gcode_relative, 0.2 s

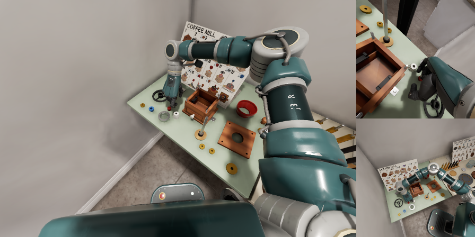R 521 -35 62, 10 -21 -97, -86 48 -19, 21, tips 16 22 106, 17 72 107, 6 44 74, -10 40 66, -22 40 59. Base. Camera 124 -7 517, 54 -4 -84, -7 -100 0

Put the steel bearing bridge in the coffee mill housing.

G91 G1 X11.7 Y-0.9 Z-2.0 A0.7 B0.4 C-14.9 S21.4
